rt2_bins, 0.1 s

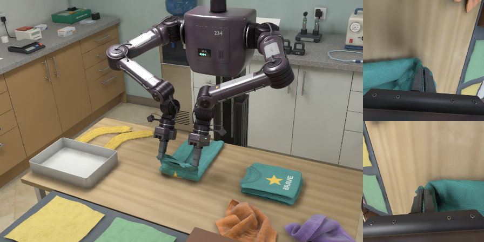R 500 -81 81, 48 -1 -88, -88 2 -48, 3. L 496 75 83, 47 0 -88, 88 -2 47, 3. Base. Camera 1674 653 985, -78 -42 -47, -45 89 -5

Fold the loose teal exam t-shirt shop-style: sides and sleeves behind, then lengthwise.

0 128 128 128 128 128 128 247 127 128 129 128 128 128 247 128 128 128
